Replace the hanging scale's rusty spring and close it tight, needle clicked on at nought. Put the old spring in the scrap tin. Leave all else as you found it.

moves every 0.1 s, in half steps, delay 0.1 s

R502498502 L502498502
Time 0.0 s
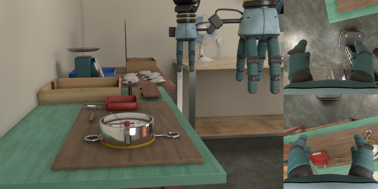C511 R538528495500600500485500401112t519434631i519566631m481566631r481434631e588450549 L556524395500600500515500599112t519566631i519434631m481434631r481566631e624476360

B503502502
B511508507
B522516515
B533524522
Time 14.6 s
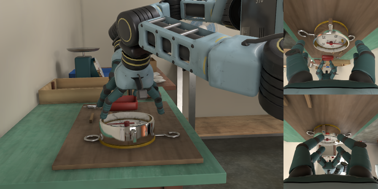C511 R490543467512579440598500519030t519477631i519523631m481524631r481477631e531479554 L495546425487581557402500478112t519563631i519433630m481432630r481569630e557516341

R485542460 Lt500488500i500513501m500513501r500489501
R496534483 Lt500487500i500513500m500512500r500487500
Lt500487500i500512500m500511500r500488500
L504500501t500487500i500512500m500511500r500488500
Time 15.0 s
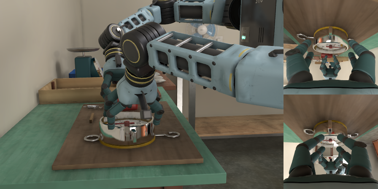C511 R487549460515579440597499523030t519477631i519523631m481523631r481477631e527481548 L495549424487579560403500478088t519550631i519446631m481445631r481556631e559516340

Lt500487500i500512500m500511500r500488500
Lt500488500i500512500m500511500r500488500
Lt500488500i500512500m500511500r500488500
Lt500488500i500512500m500511500r500488500
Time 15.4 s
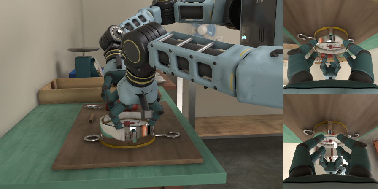C511 R488550460514579440597500522030t519477631i519523631m481523631r481477631e527481548 L496549424487579560403500478059t519535631i519460631m481457631r481543631e559516340

Lt500495500i500512500m500512500r500488500
Lt500495500i500511500m500512500r500488500
Lt500498500i500505500m500510500r500495500
Li500504500m500506500r500495500
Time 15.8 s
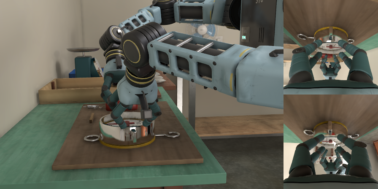C511 R487550460514579440597500522030t519477631i519523631m481523631r481477631e527481548 L496549424487579560403500478034t519524631i519474631m481472631r481528631e559516340

Lt500498500i500503499m500503499r500497499
Lt500495499i500509498m500507498r500491498
L502500502t499500500i500501500m500501500r500497500
R502498502 L501500504t500501500
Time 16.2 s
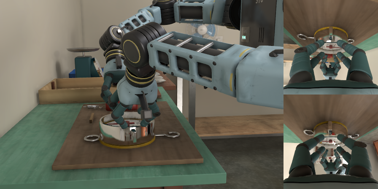C511 R487550460514579440598500522030t519477631i519523631m481524631r481477631e527481548 L496550424487579560403500478028t519522631i519478631m481477631r481524631e559516340

hold
Lm500499500
hold
hold
R500512500498500502500t500503499i500495499m500495499r500505499 L502510500500498502500t500499500i500503499m500503499r500497499
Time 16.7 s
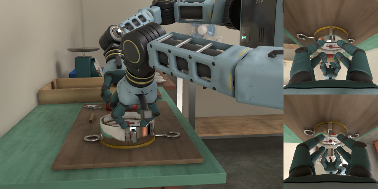C511 R487549460514579440598500522030t519477631i519523631m481523631r481477631e527481548 L496550424487579560403500478029t519522631i519477631m481477631r481523631e559516340

R500524500498498502500t500507498i500490497m500490497r500510497 L502520498t500494498i500510497m500510497r500490497
R500530500t500503499i500496499m500496499r500504499 L502528498t500498500i500504499m500504499r500496499
R502526500t500505499i500492498m500492498r500508498 L500526500t500493498i500511497m500510497r500489497
R502518500t500498501i500503501m500503501r500497501 L500518500t500500501i500500501m500500501r500499501
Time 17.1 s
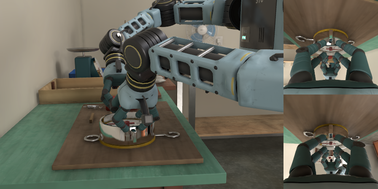C511 R487553460514578440597500523019t519482630i519517630m481517630r481483630e527483548 L496553424486579560403500477020t519519630i519483629m481483629r481517629e560517340

L502508500t500502501i500496502m500496502r500504502
hold
Rt500504501i500497501m500497501r500503501 Lt500497500i500502501m500502501r500498501
Rt500504500 Lt500496500m500504500r500496500
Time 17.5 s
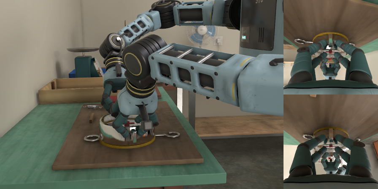C511 R487555460514578440597500523023t519480631i519519631m481519631r481481631e526485548 L495555424486579560403500477022t519520631i519482631m481481631r481518631e560518340

Rt500505500 Lt500496500r500495500
Rt500505500i500495500m500495500r500505500 Lt500496500i500505500m500504500r500495500
Rt500505500i500495500m500494500r500505500 Lt500496500i500504500m500504500r500496500
Rt500505500i500495500r500505500 Lt500496500i500504500r500495500
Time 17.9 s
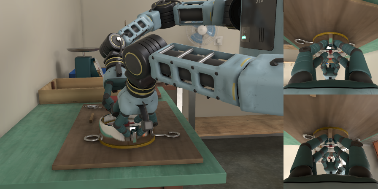C511 R487555460514578440597500523013t519485631i519515631m481516631r481485631e526485548 L495555424485579560403500477013t519515631i519486631m481485631r481514631e560518340

Rt500500499i500495500m500494500r500505500 Lt500496500i500500501m500504500r500495500
Rt500499500i500497500m500494500r500505500 Lt500496500i500499500m500504500r500495500
Ri500500499m500494500r500505500 Lt500501500m500504500r500495500
Rm500493499r500505500 Lm500504500r500496500
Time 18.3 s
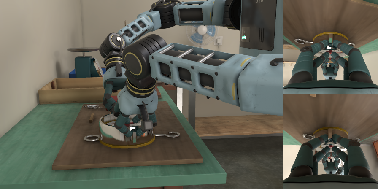C511 R487555460514578440597500523008t519487631i519511632m481511632r481491631e526485548 L495555424485579560403500477008t519511631i519487632m481489631r481508631e560518340

Rt500508497i500488495m500489495r500510495 Lm500504500
Rt500516493i500476488m500478487r500520488 Lm500504500
Rt500521488i500469481m500471479r500528480 Lt500495498i500508497m500506497r500493496
Rt500515493i500478488m500479487r500519488 Lt500487495i500519491m500517491r500481490
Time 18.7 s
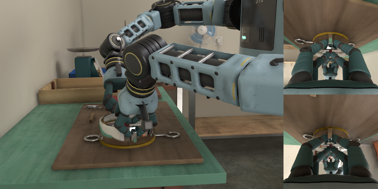C511 R487555460514578440597500523005t519488631i519509630m481506631r481495630e526485548 L495555424486579560403500477010t519513631i519487631m481492631r481506632e560518340

Rt500508497i500486494m500488494r500511494 Lt500481490i500529483m500527482r500472481
Lt500481490i500529482m500528481r500471480
Rr500511494 Li500529482
Lt500483491
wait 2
R502498500
R502492500 L502492500
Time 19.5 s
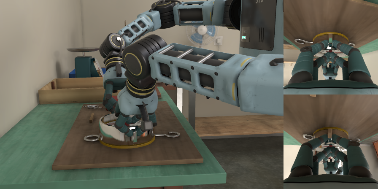C511 R487555460514579440597500523005t519488631i519509631m481506630r481495630e526485548 L495555424486579560403500477004t519509629i519489630m481494630r481504630e560518340

R502486500 L502484500
R502480500 L502480500
R502480500 L502480500
R502486500 L502486500
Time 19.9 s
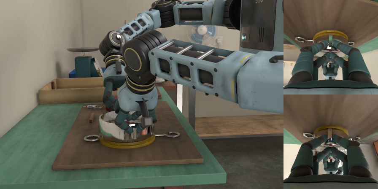C511 R487553460514579440597500523005t519488631i519509631m481506630r481495630e526484548 L495553424486579560403500477004t519509629i519489630m481494630r481504630e560517340

R502492500
Rt500511495i500482491m500485491r500514492
Rt500513494i500479489m500482489r500517490
Rt500515493i500477487m500479487r500520488 L502498500
Rt500517492i500474485m500477486r500523486
Rt500519490i500472482m500475483r500525483
R502494500i500471481m500473482r500526482 L502494500
R502470500 L502470500
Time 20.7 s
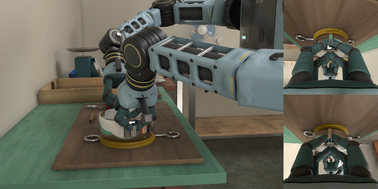C511 R487552460514579440597500523004t519488630i519508630m481505630r481495629e527483548 L495551424486579560403500477004t519509629i519489630m481494630r481504630e560517340

R505446505e507472507 L504446503
R517438524500504500500e523468527 L513438522500504500500
R532448551500506500500e542472550 L524448548500506500500
R550470581500510500500 L538470578500510500500
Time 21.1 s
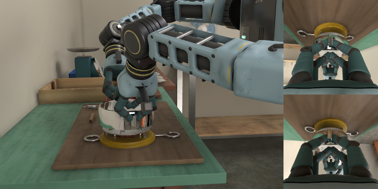C511 R488543462513579440598501522004t519488630i519508630m481505630r481496629e531478553 L496543426486579560402500478004t519509629i519489630m481494630r481504630e557515341

R563490603500512500500 L547488599500512500500
R571502615500514500500 L552500610500514500500
R573506617500512498500 L554504612502514500500
R572508613500512498500 L552508610502514500500
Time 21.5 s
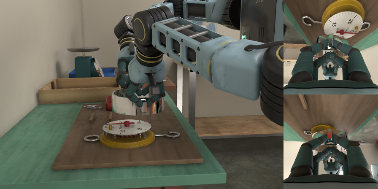C511 R497541477508579439599501515004t518488630i519508630m481505630r481496629e543478565 L503541441490579560401500484004t519509629i519489630m481494630r481504630e551517347

R569518606500512498500 L551516604500514500500
R554538580500510500500 L538536578500510500500
R536558551 L526556550
R517566522502502498500 L513564520502502500500
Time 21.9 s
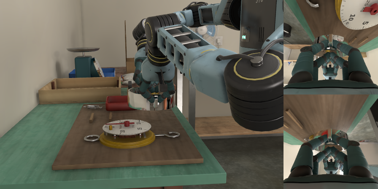C511 R509544496503578438600501507004t519488630i519508630m481505630r481496629e566486577 L512544460495579561400500492004t519509629i519489630m481494630r481504630e544522358

R505560505 L505560505
R502546498 L502546498
R502530498t500514494i500477487m500479488r500520488 L502532498t500487494i500523488m500521487r500478486
R504516501t500505498i500492496m500493496r500507496 Lt500495498i500508496m500508496r500492496
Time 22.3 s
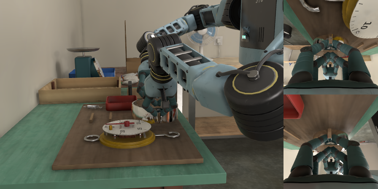C511 R510555499504578438600500506004t519488630i519508630m481505630r481496629e566488577 L513555462496579562400500493004t519509629i519489630m481494630r481504630e546526360

Rt500499500i500501500m500501500r500499500 L504506499t500501500i500499500m500499500r500501500
Rt500497500i500503500m500503500r500497500 Lt500503500i500497500m500497500r500503500
Rt500495500i500505500m500505500r500495500 Lt500505500i500495500m500495500r500505500
Rt500489500i500513500m500513500r500487501 Lt500513500i500488500m500487500r500515500
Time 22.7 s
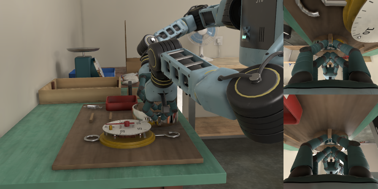C511 R511557499504579438600500506009t519486631i519510631m481508630r481493630e566488577 L513557462495579562400500493009t519512630i519487631m481491631r481506631e547527360

Rt500491500i500513500m500515501r500487501 Lt500511501
Rt500496500i500509500m500516501r500488501 Lt500506501i500494500r500512500
Rm500513501r500490501 Lt500501501m500495500
Rm500511501r500492501 Lr500503500
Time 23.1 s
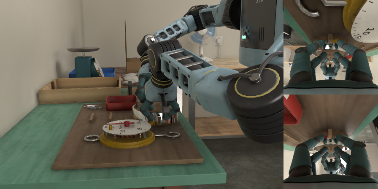C511 R511557499504578438600500506029t519477631i519522631m481519630r481483630e566488577 L513557462496579562400500493029t519522630i519477631m481481631r481519631e547527360

Rr500493501
hold
Rm500503501
Rm500502501
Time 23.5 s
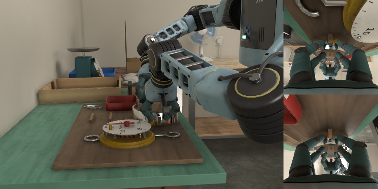C511 R511557499504578438600500506029t519478631i519522631m481527631r481476631e566488577 L513557462495579562400500493028t519522631i519477631m481478631r481522631e547527360

Rm500501501
Rm500500501r500498501
Rm500499500r500499500
Rm500498500r500500501
Rm500498500r500501500
Rm500497500 L501500496
Rm500496500r500502500
Rm500495500
Rm500495500r500503500
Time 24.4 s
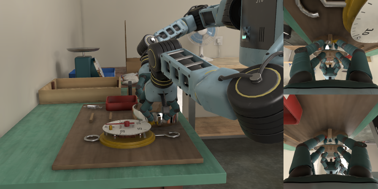C511 R511557499504578438600500506029t519478631i519522631m481525632r481476632e566488577 L513557462495579562400500493028t519522631i519477631m481478631r481522631e547527360

Rm500494500
Rr500503499
R500484498m500494499 L502484498
R500454498m500494499 L500456498
R498422498m500498499r500499500 L497436496496508499500t500498500i500501500m500502500r500498500
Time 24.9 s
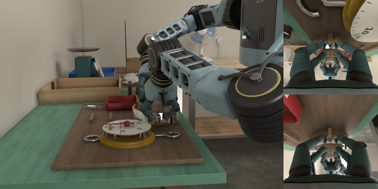C511 R511556499504578438600500506029t519478631i519523631m481521631r481479631e566488577 L513556462496579562400500493028t519522631i519477631m481478631r481522631e547527359

R494400497m500502500r500499500 L489432488488520500500t500494498i500508498m500509498r500491498
R476410495516488502500t500504500i500496500m500499500r500503500 L479446479478538501500t500498500i500502500m500502500r500497500
R451438491542470506500 L468466469465558503500t500494498i500509497m500509497r500491497
R425466486565454513500 L459482462458572509500t500502501i500499501m500497501r500503501
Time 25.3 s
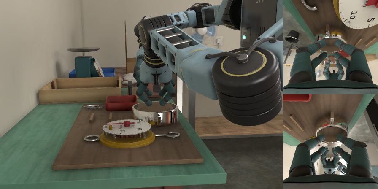C511 R507539499506584447599501513024t519481631i519520631m481519631r481480631e562484576 L510545459506586551401499513020t519518630i519482630m481483630r481517630e538518364

R410484482578446521500t500504499i500493498m500492498r500507498e347418407 L457492460456580514500
R414492482573448524500t500499500i500500501m500499500r500500501e370424398 L459496458457582520500
R429494484561456526500t500504499i500493498m500493498r500507498 L461496458458582527500
R453496490541468522500t500499501i500502501m500503501r500498501 L465498461462580531500
